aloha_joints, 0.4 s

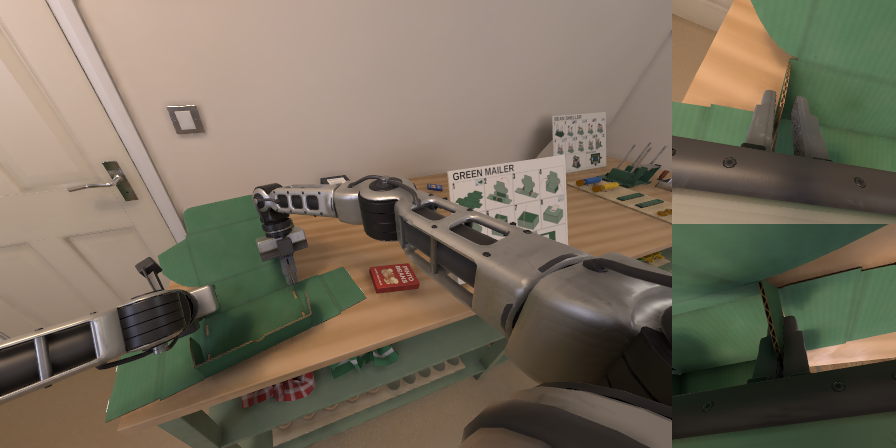R joints 81 11 -99 42 -75 97 -148, 504 -126 43, -41 1 -91, -2 -100 0, 2. L joints 76 31 -100 107 -151 72 -89, 521 82 62, 69 -2 -73, -2 -100 1, 17. Torso joints 454. Base. Head -29 35. Camera 117 -42 484, 71 -39 -58, -48 -88 0
[1.334, 0.540, -1.751, 1.873, -2.642, 1.260, -1.559, 0.16, 1.416, 0.189, -1.722, 0.739, -1.313, 1.699, -2.575, 0.02, 0.454, 0.000, 0.000, 0.000, -0.500, 0.619]

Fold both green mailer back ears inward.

[1.381, 0.722, -1.732, 2.106, -2.612, 1.307, -1.552, 0.16, 1.438, 0.316, -1.733, 1.021, -1.381, 1.551, -2.427, 0.00, 0.454, 0.000, 0.000, 0.000, -0.500, 0.619]
